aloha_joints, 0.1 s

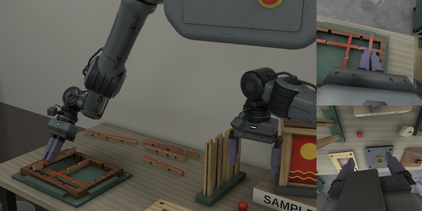R joints -5 19 -73 122 2 -103 72, 121 16 178, 0 0 -100, 0 -100 0, 94. L joints -4 26 28 51 56 -90 -98, 82 674 57, -61 7 -79, 11 99 0, 8. Torso joints 624. Base. Camera -860 -285 660, 82 48 -31, 51 -86 0
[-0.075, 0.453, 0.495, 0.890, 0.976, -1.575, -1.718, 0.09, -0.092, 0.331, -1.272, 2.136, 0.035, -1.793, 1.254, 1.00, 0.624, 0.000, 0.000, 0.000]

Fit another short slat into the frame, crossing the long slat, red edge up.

[-0.069, 0.453, 0.498, 0.882, 0.970, -1.567, -1.715, 0.00, -0.092, 0.331, -1.271, 2.136, 0.035, -1.793, 1.254, 1.00, 0.624, 0.000, 0.000, 0.000]
